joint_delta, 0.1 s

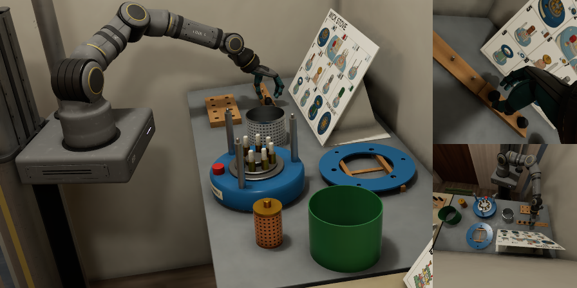R joints -78 70 -49 69 39 27 20, 484 430 46, 0 0 -100, 96 26 0, 35, tips 13 16 104, 20 63 106, 5 64 105. Torso joints 567. Base. Camera 613 -1189 734, -17 87 -46, 99 14 -10

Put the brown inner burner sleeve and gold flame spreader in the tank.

R500419516590494472434529t500483500i500517500m500516500
